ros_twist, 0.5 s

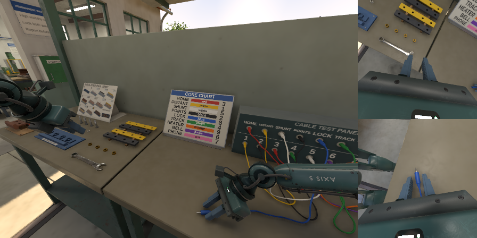R 370 -56 19, -10 63 -77, 99 15 -1, 26. L 451 408 242, 59 -1 -81, -1 -100 1, 26. Base. Camera 121 11 465, 90 11 -43, 12 -99 0

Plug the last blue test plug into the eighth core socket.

right_twist: {linear: {x: 0.000, y: 0.001, z: -0.007}, angular: {x: 0.00, y: -0.01, z: 0.00}}
right_gripper: {position: 0.000}
left_twist: {linear: {x: 0.000, y: 0.000, z: 0.000}, angular: {x: 0.00, y: 0.00, z: 0.00}}
left_gripper: {position: 0.026}
cmd_vel: {linear: {x: 0.000, y: 0.000}, angular: {z: 0.000}}
